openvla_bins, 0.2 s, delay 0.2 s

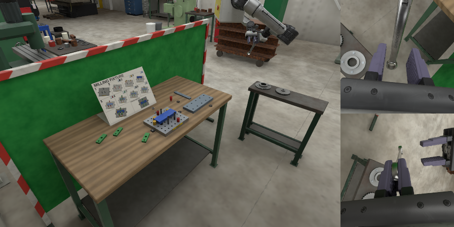R 762 -639 1815, -31 24 92, 3 -96 27, 7. L 769 -677 1936, -4 96 -26, -100 -3 4, 36. Base. Camera 1739, -1 -82 -57

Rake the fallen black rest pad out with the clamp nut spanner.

128 128 128 128 128 128 0 128 128 128 128 128 128 98 137 139 131
